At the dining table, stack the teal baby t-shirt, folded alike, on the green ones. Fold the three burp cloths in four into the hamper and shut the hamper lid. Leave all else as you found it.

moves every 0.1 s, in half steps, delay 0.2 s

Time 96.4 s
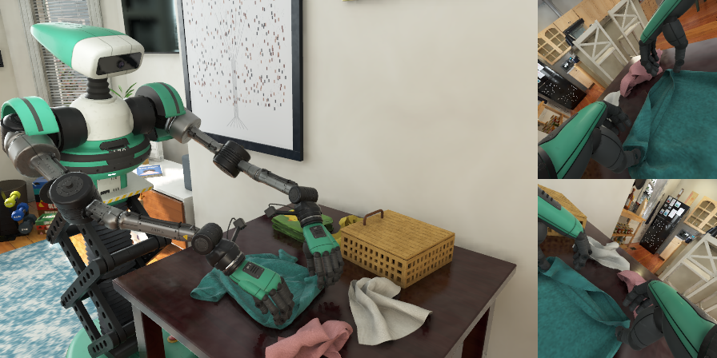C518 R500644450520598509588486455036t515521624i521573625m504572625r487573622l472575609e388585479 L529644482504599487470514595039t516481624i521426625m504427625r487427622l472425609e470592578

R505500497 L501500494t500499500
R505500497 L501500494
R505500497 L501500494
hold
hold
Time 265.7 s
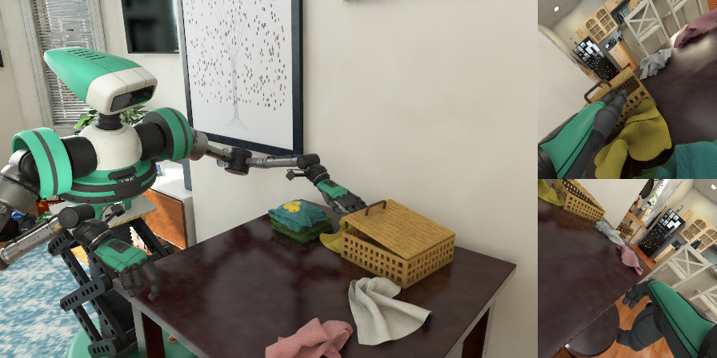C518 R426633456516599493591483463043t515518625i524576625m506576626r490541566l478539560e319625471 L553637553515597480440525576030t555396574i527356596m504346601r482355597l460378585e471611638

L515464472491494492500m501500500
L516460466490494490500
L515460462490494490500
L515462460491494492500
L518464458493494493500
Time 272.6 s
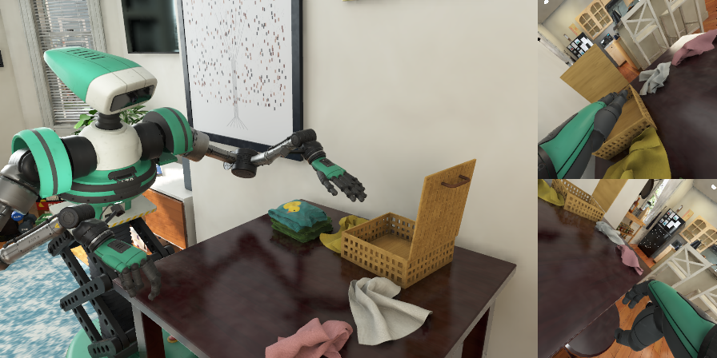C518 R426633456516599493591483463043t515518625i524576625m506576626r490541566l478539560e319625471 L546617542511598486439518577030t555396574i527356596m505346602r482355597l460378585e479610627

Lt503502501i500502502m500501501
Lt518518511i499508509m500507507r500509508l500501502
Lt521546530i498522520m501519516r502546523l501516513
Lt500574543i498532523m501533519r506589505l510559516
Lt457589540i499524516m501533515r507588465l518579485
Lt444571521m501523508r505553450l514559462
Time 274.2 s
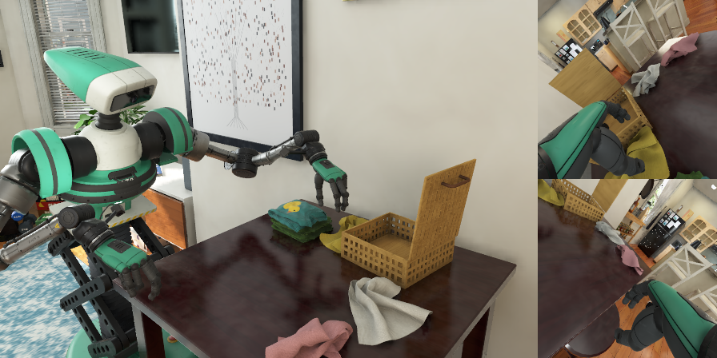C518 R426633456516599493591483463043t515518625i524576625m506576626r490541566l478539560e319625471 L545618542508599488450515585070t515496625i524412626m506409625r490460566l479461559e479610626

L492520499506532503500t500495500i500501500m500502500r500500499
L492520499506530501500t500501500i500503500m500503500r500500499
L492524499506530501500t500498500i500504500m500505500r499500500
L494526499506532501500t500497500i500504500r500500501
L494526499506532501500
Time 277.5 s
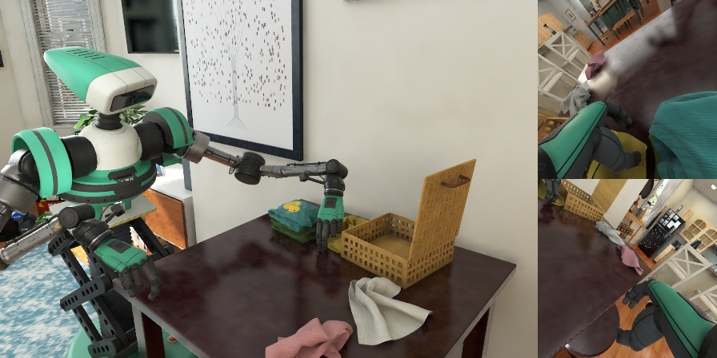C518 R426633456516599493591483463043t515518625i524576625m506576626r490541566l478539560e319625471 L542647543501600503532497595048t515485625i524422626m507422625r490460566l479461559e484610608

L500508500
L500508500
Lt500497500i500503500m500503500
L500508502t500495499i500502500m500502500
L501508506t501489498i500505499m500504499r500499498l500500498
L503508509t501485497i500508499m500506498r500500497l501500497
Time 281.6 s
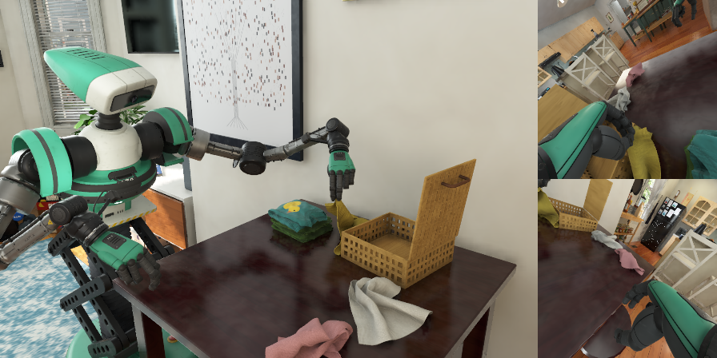C518 R427626456520597514589488456043t515518625i524576625m506576626r490541566l478539560e323625470 L549610545500599484507516599000t516454621i523446623m506444623r490457556l478459551e487601611

R506488501515502495500 L491434492488482500500
R506490501516502493500 L478438484488480500500i499504499m500505498
R508490501518504493500 L464440475488480498500e497500518
R508490503518504493500 L449442465488482498500e497502516
R506488503516504493500 L441446457490482498500t501493497
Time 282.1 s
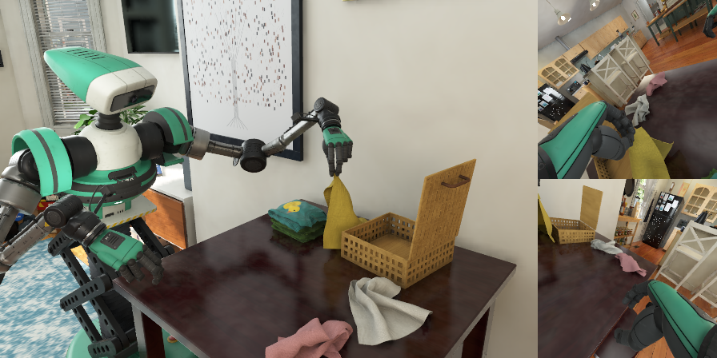C518 R429623457526592528587490451043t515518625i524576625m506576626r490541566l478539560e325627471 L546591541504596473488527596000t516455621i523446624m506444624r490457556l478459551e487599614

R508492503516504493500 L435458454490482498500m500505498
R508492503518504493500 L433464453488482500500
R508494503515502495500 L435476456489486502500
R508496503515502495500 L438482460491490504500i499504499
R509498504515504495500 L438488462491494504500m500506498
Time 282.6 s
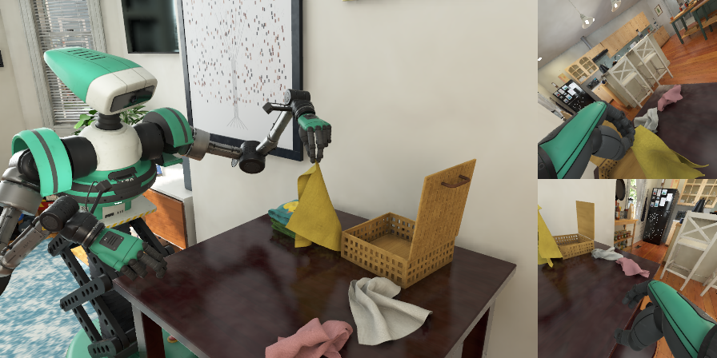C518 R431620459533586540584492447043t515518625i524576625m506576626r490541566l478539560e328629472 L531579530510594466474535590000t516455621i523446624m506444624r490457556l478459551e486602616

R509498504513504494500 L436490462491494504500
R509498504513504494500 L432492461491494506500t500492497
R509498504513504494500 L429492463491496506500
R509498504513504494500 L427494465491496506500i499504498
R509498506515504495500 L425496464493496507500
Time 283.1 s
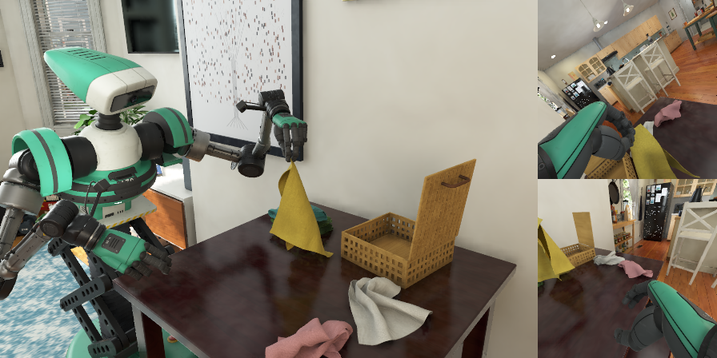C518 R434618460539577551582496443043t515518625i524576625m506576626r490541566l478539560e331632473 L512574518509590458465542584000t516455621i523446624m507445624r490457556l478459551e485604614

R509500506513504496500 L429498467493496505500
R508502503511504496500 L436498470493496505500t500491497i500504499
R508502503509502496500 L447500476493498505500
R506504503507502497500 L460502483495498503500m499506497
L477502492i499505498m499507497
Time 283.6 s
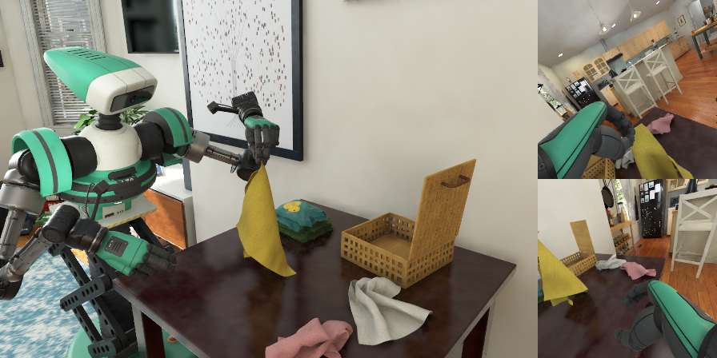C518 R437617461544569558580499440043t515518625i524576625m506576626r490541566l478539560e333634476 L493573509507588453460546579000t516455622i523446624m507445624r490457556l478459551e485607607

R500502500 Lt500491496
hold
Li499505498
hold
Lt501490496
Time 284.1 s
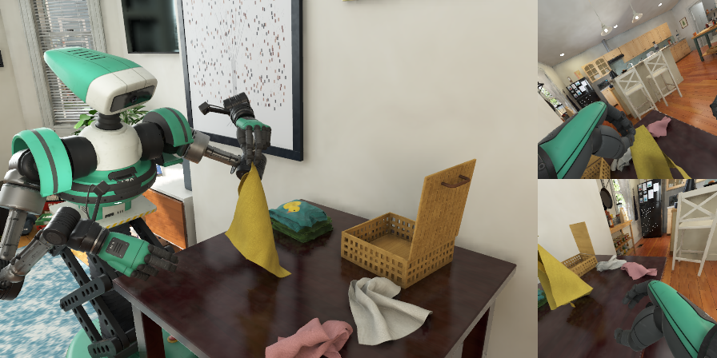C518 R438617462545567559580500439043t515518625i524576625m506576626r490541566l478539560e333634476 L489573507506587451459547578000t516455622i523447624m506445625r490457556l478459551e485607605

hold
hold
hold
hold
hold
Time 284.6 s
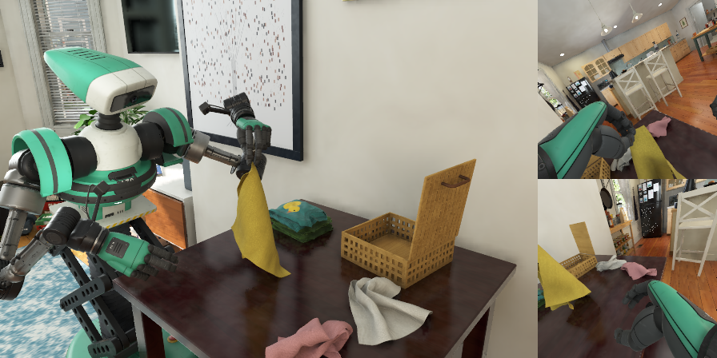C518 R438617462545567559580500439043t515518625i524576625m506576626r490541566l478539560e333634476 L489573507506587451459547578000t516455622i523447624m506445625r490457556l478459551e485607605

hold
hold
hold
hold
hold
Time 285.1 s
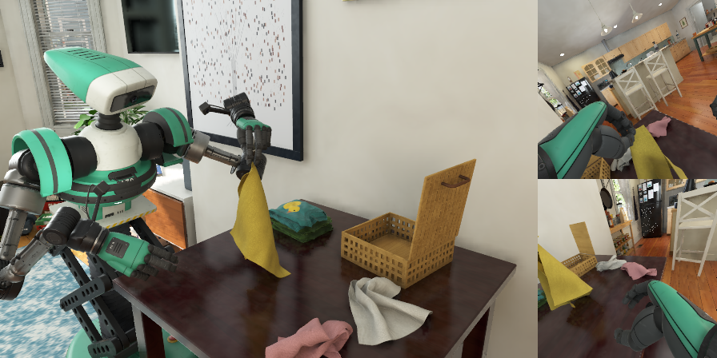C518 R438617462545567559580500439043t515518625i524576625m506576626r490541566l478539560e333634476 L489573507506587451459547578000t516455622i523447624m506445625r490457556l478459551e485607605

hold
hold
hold
hold
hold
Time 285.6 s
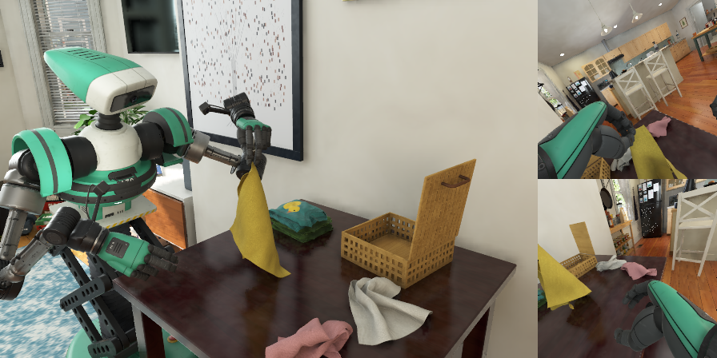C518 R438617462545567559580500439043t515518625i524576625m506576626r490541566l478539560e333634476 L489573507506587451459547578000t516455622i523447624m506445625r490457556l478459551e485607605

hold
hold
hold
hold
hold
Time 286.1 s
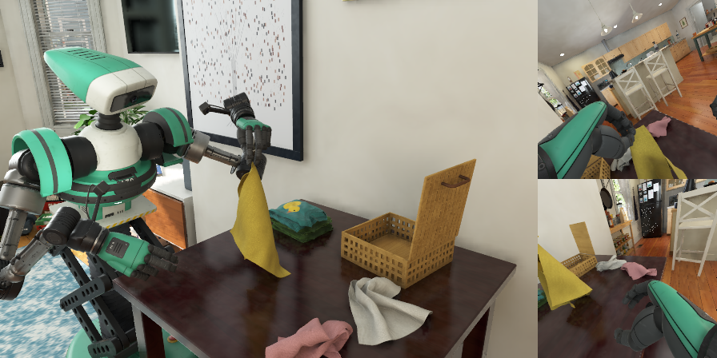C518 R438617462545567559580500439043t515518625i524576625m506576626r490541566l478539560e333634476 L489573507506587451459547578000t516455622i523447624m506445625r490457556l478459551e485607605

hold
hold
hold
hold
hold
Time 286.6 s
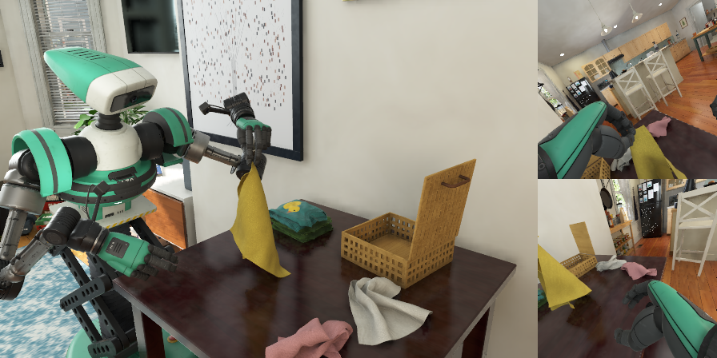C518 R438617462545567559580500439043t515518625i524576625m506576626r490541566l478539560e333634476 L489573507506587451459547578000t516455622i524447624m506445625r490457556l478459551e485607605

hold
hold
hold
hold
hold
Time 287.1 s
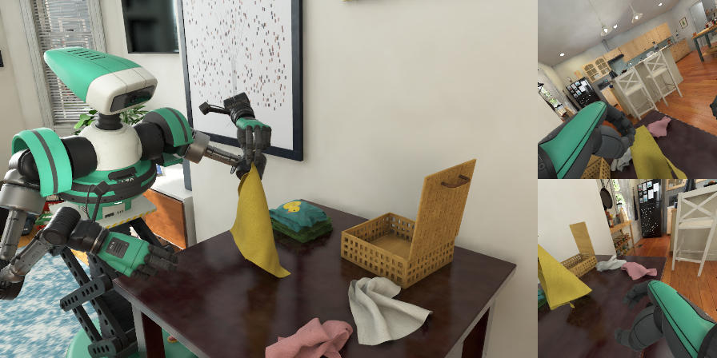C518 R438617462545567559580500439043t515518625i524576625m506576626r490541566l478539560e333634476 L489573507506587451459547578000t516455622i524447624m506445625r490457556l478459551e485607605

hold
hold
R500502502
R506508511505502497500
R513514521507506495500
R519520530510508492500
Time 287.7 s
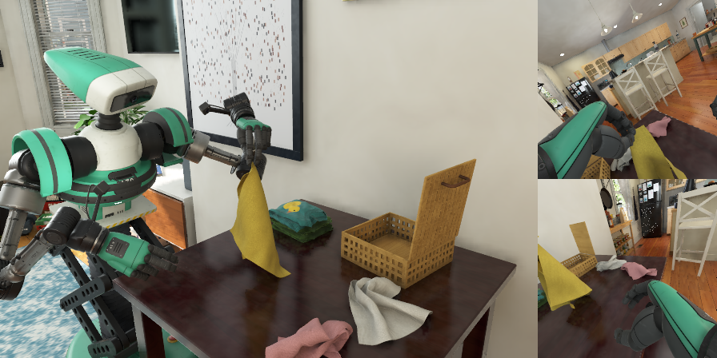C518 R438617462545567559579500439043t515518625i524576625m506576626r490541566l478539560e333634476 L489573507506587451459547578000t516455622i523447624m506445625r490457556l478459551e485607605

R524526537510508490500
R528528546512510488500
R534528549515512486500
R536530549515512484500
R536530547515512484500e515528566
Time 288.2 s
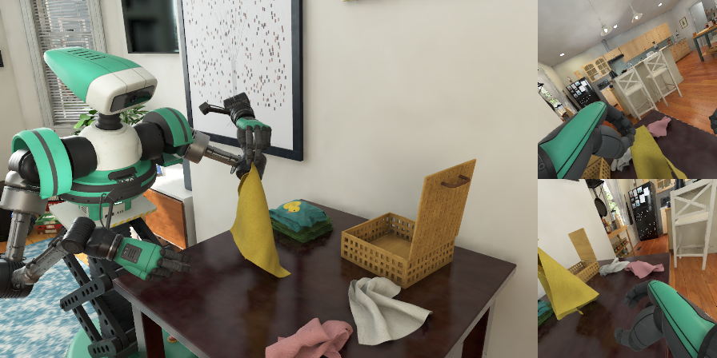C518 R445622472556556561574499433043t515518625i524576625m506576626r490541566l478539560e333640486 L489573507506587451459547578000t516455622i523447624m506445625r490457556l478459551e485607605

R538526547515512486500
R540524548514512488500
R543524546510510490500e516512546
R543524544508508491500e512506526
R545522543505508493500e515504517
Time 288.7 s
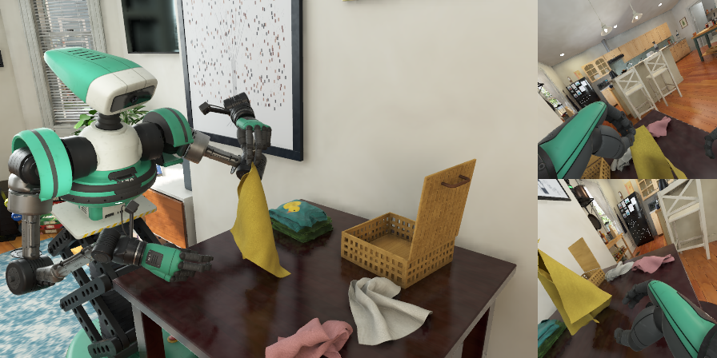C518 R456629485569540561566500425043t515518625i524576625m506576626r490541566l478539560e336647503 L489573507506587451459547578000t516455622i523447624m506445625r490457556l478459551e485607605

R546520541505508493500e516504511
R544518538505508493500e519502507
R541516534505508495500e521502506
R534510526505506495500e520500502
R525508519503504496500e514500499
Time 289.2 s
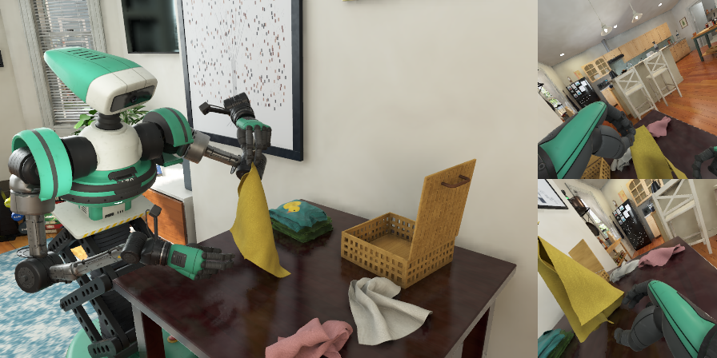C518 R467633495575532558561500421043t515518625i524576625m506576626r490541566l478539560e340649508 L489573507506587451459547578000t516455622i524447624m506445625r490457556l478459551e485607605

R512506510e509500497
hold
hold
hold
R504504503
R509506506e508498491
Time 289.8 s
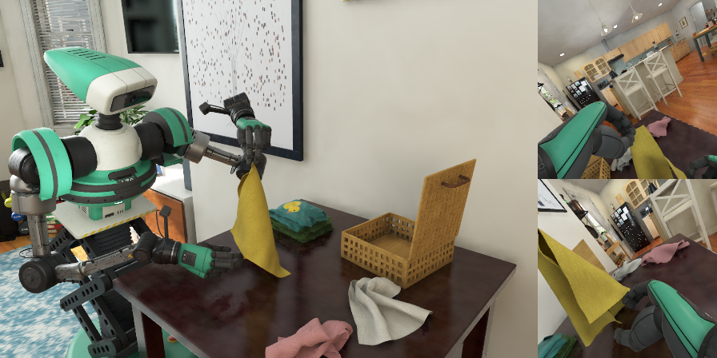C518 R473634499578529556558500419043t515518625i524576625m506576626r490541566l478539560e343649508 L489573507506587451459547578000t516455622i523447624m506445625r490457556l478459551e485607605

R516506511e511498484
R520510514e515496482
R523510516e517496485
R523510516e519496485
R523510516e519496485
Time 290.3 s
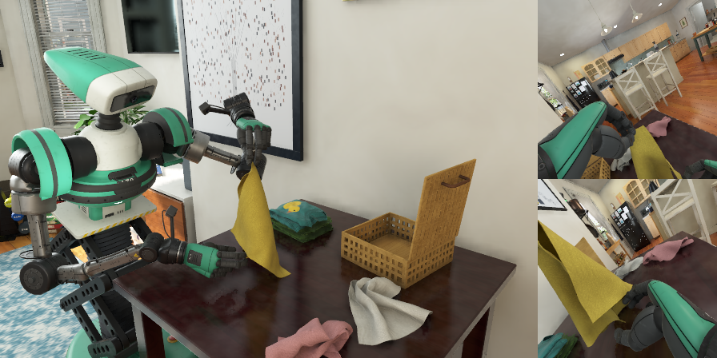C518 R476636501578529556558500419043t515518625i524576625m506576626r490541566l478539560e345648506 L489573507506587451459547578000t516455622i523447624m506445625r490457556l478459551e485607605

R522512516e519496485
R516508513e514496488
R511506508e512498492
R506502503e507498495
Re502500498
